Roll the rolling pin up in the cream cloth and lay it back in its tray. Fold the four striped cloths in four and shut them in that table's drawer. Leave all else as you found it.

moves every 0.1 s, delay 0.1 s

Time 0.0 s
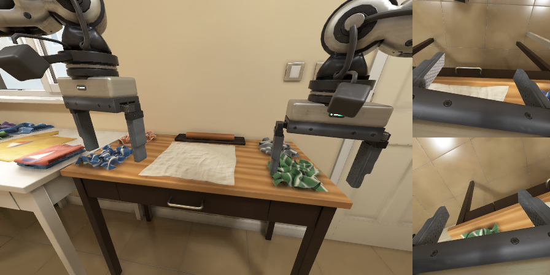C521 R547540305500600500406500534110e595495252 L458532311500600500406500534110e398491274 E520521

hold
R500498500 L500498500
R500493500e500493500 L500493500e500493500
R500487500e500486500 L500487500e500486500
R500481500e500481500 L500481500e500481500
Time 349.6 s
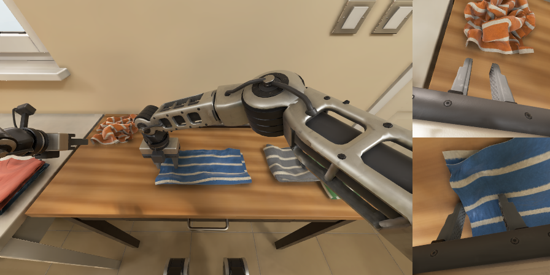C546 R465615325502600500600498499051e527533302 L391594336500574568600500500029e370533233 E500546

R504504500
R504504500500500500492
R505504500
R504504500500500500492
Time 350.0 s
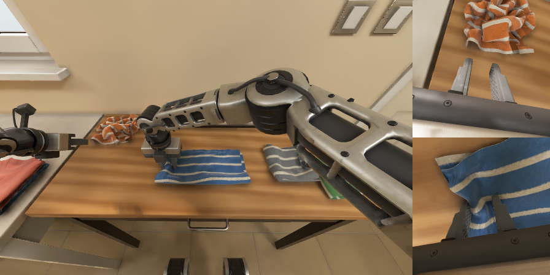C546 R466615325502600501600498499033e528533302 L391594336500574568600500500029e370533233 E500546

R505504500
R504504500500499501491
R505504500
R505504499500500500493
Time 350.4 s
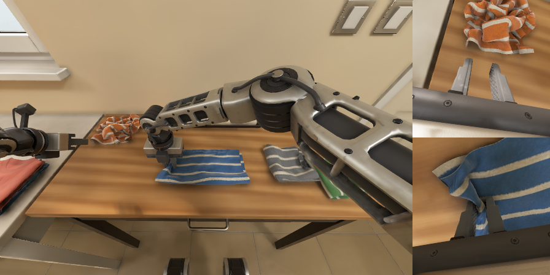C546 R468615325501600501600499499016e530532303 L391594336500574568600500500029e370533233 E500546

R505504499
R505504500499500500494
R506504500499500500494
R506504500
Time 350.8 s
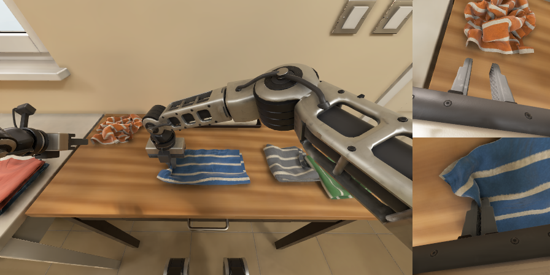C546 R469615325501600500600499499003e532532304 L391594336500574568600500500029e370533233 E500546

R504504500500500499500
hold
R502503499
hold
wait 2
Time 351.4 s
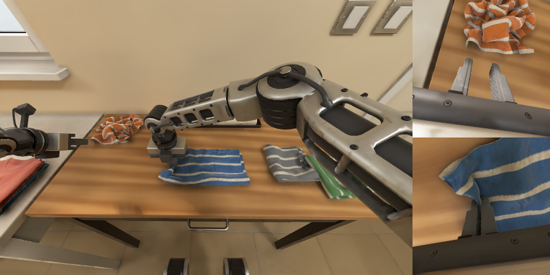C546 R470615324501600500600499499003e533531304 L391594336500574568600500500029e370533233 E500546

R504496500500500501500
R506488500500500502500
R508479500500500503500
R509474499500500504500
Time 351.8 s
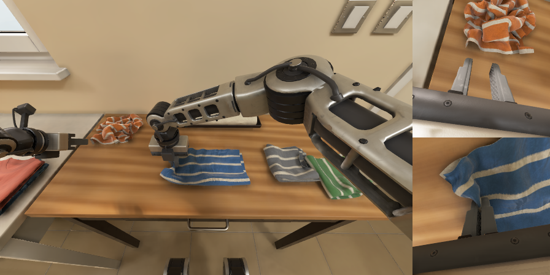C546 R472611324499600500600501499003e536529305 L391594336500574568600500500029e370533233 E500546

R510474500500500505500
R512476500500500506500
R517478500500500506500
R521479500499499507500
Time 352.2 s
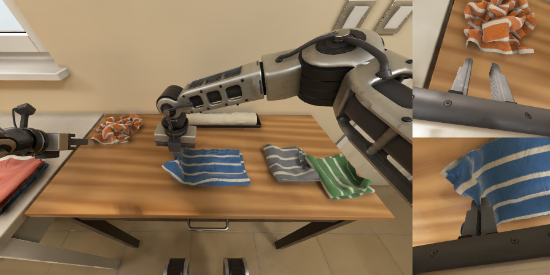C546 R479599324489599501599511499003e550520306 L391594336500574568600500500029e370533233 E500546

R526480500499499508500
R531481500500500509500
R532485500500500509500
R532490500500500509500
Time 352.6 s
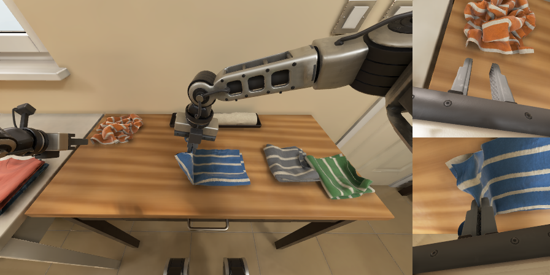C546 R490591324478597501597522500003e565517305 L391594336500574568600500500029e370533233 E500546

R532497500500500509500
R532503500499500509500
R532508500499500509500
R532510501500500509500
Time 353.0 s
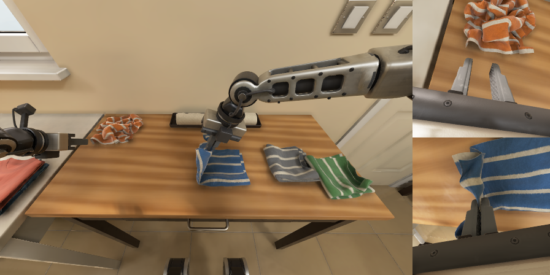C546 R504590324464593501593536499003e586519300 L391594336500574568600500500029e370533233 E500546

R530512501500500508500
R526513500500500507500
R523515500500500507500
R520517500500500507500
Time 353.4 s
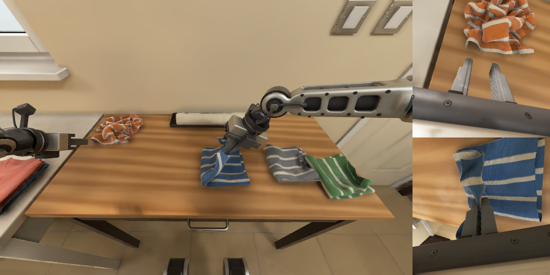C546 R516596325453588501588547500003e602526291 L391594336500574568600500500029e370533233 E500546

R518520501500500506500e515512487
R516520501500500505500
R514518501500500504500
R510514500500500504500
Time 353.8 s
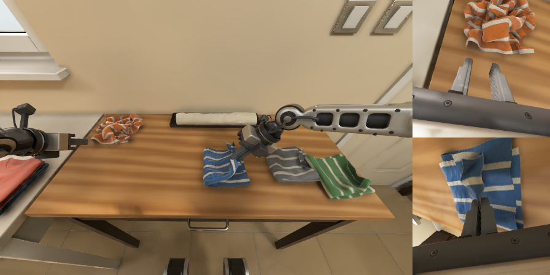C546 R525605325444583501583556500003e610534284 L391594336500574568600500500029e370533233 E500546

R505508500
hold
R500500500
hold
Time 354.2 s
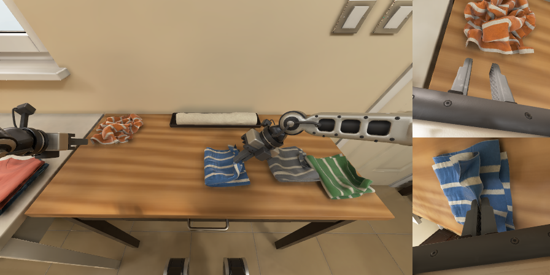C546 R526607325443582501582557500003e611535283 L391594336500574568600500500029e370533233 E500546

hold
hold
R501502500500500500509
R501503500500500500521
R502503500
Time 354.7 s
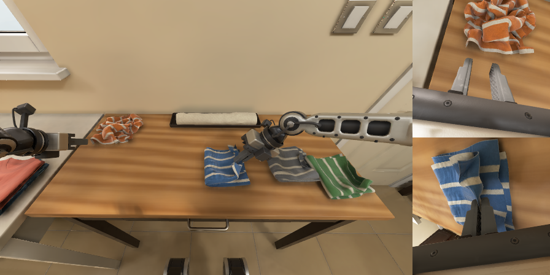C546 R527608325443582501582557500016e611535283 L391594336500574568600500500029e370533233 E500546

R502503500
R505502500
R508501500
R511500500
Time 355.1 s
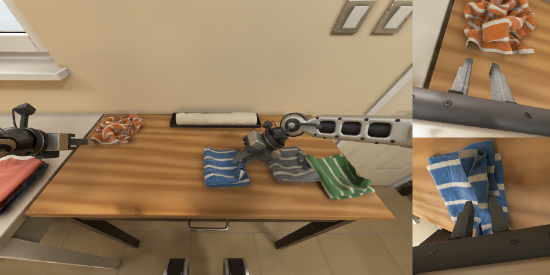C546 R528609325443582501582557500024e611536282 L391594336500574568600500500029e370533233 E500546

R514500500
R516500500
R516500500
R515500500
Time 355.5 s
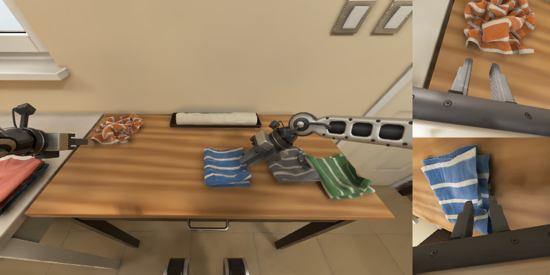C546 R535609325443582501582557500024e615536278 L391594336500574568600500500029e370533233 E500546

R513499500
R511494500500500499500
R508487500500500498500
R507479500500500497500
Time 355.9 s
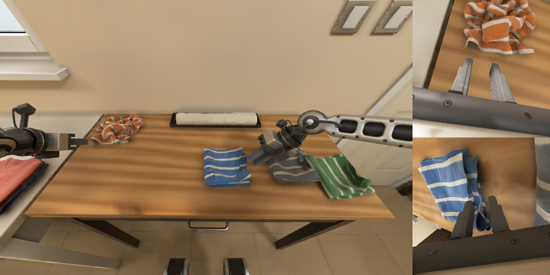C546 R540606325444583501583556499024e617535275 L391594336500574568600500500029e370533233 E500546

R507474501500500496500
R506475501500500496500
R504480500500500497500
R502489499
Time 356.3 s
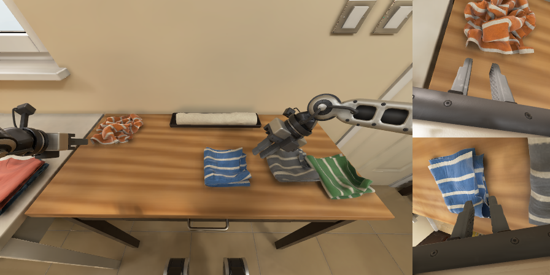C546 R543596325448586501586552500024e618531273 L391594336500574568600500500029e370533233 E500546

hold
hold
hold
L496506502503501500500
L492512505505502500497
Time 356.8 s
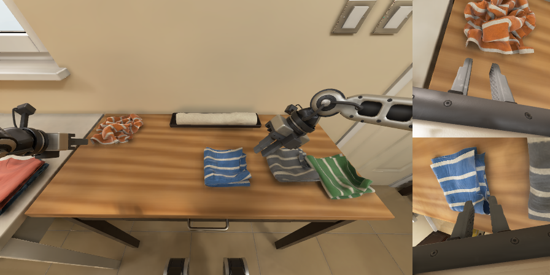C546 R543594325449586501586551500024e619530273 L391594337500573568600500500029e370533233 E500546

L488516508507503500500
L486518509508504500500
L485520510509504499500
L487519510508504499496
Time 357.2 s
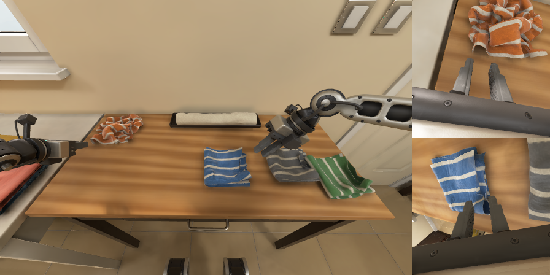C546 R543595325449586501586551500024e619530273 L385602340504565576600500495026e370533235 E500546

L492513507505503500500
L497507504
L498504504502501500500
L497504505
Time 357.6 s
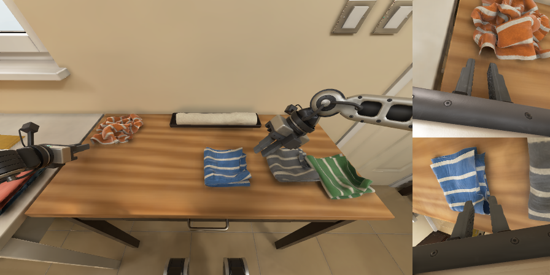C546 R543595325449586501586551500024e619530273 L383607343508560580600500491022e370533239 E500546

L498505504501500500500
L499505507
L500506511501500500500
L500506514
